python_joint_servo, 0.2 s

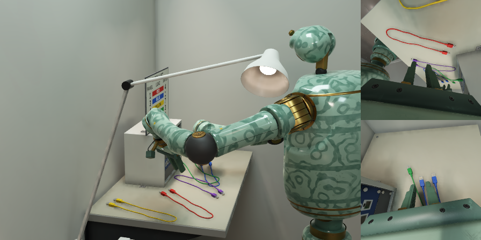R joints 54 -15 -38 52 16 -119 -55, 615 -76 876, 42 -53 -74, -78 -63 1, 26. L joints 66 65 -59 98 138 -106 -42, 447 306 966, -13 -45 -88, 96 -27 -1, 25. Torso joints 325. Base. Camera -507 1544 1534, 59 -77 -24, -79 -61 0
right.servo_j([0.948, -0.265, -0.658, 0.912, 0.277, -2.079, -0.957])
right.gripper.move(0.026)
left.servo_j([1.158, 1.129, -1.029, 1.702, 2.415, -1.854, -0.739])
left.gripper.move(0.025)
torso.move(0.325)
base.move(0.000, 0.000, 0.000)

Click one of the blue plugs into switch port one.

right.servo_j([0.953, -0.254, -0.679, 0.880, 0.271, -2.031, -0.964])
